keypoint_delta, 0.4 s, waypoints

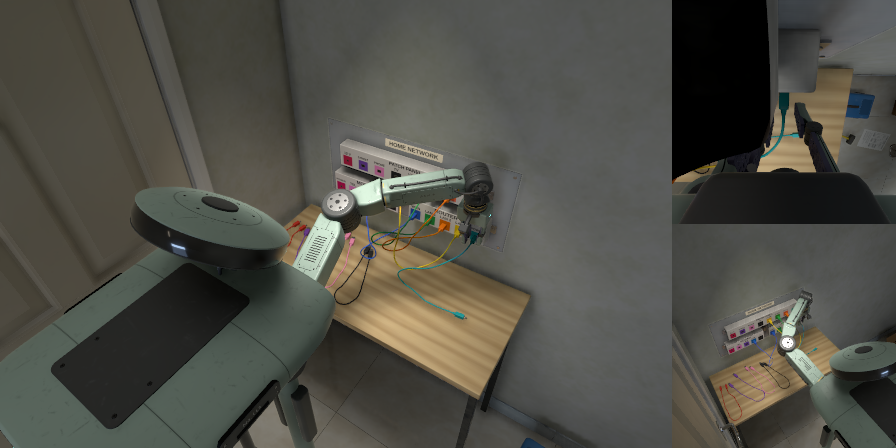R 354 916 983, 13 98 17, 81 0 -59, 27. Base. Camera 1123, -4 65 76, 100 6 0

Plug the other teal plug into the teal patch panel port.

R480460480504500497496500503 B500500500
